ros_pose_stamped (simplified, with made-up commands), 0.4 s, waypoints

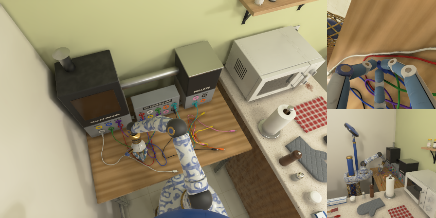R 417 205 37, -44 0 -90, 90 4 -44, 11, tips 0 -18 146, 11 1 147, -11 1 147. Base. Camera 9 180 1335, 47 -15 -87, -32 -95 -1
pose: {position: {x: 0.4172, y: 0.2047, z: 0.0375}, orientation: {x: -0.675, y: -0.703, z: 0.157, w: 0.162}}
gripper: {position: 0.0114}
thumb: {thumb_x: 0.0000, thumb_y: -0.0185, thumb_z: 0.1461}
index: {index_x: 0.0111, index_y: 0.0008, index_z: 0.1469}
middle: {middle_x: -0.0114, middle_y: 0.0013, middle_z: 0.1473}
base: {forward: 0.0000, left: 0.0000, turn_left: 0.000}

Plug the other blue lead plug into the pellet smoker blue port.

pose: {position: {x: 0.3670, y: 0.2262, z: 0.0538}, orientation: {x: -0.787, y: -0.539, z: 0.170, w: 0.249}}
gripper: {position: 0.0000}
thumb: {thumb_x: 0.0000, thumb_y: -0.0186, thumb_z: 0.1461}
index: {index_x: -0.0058, index_y: -0.0008, index_z: 0.1394}
middle: {middle_x: 0.0054, middle_y: -0.0009, middle_z: 0.1396}
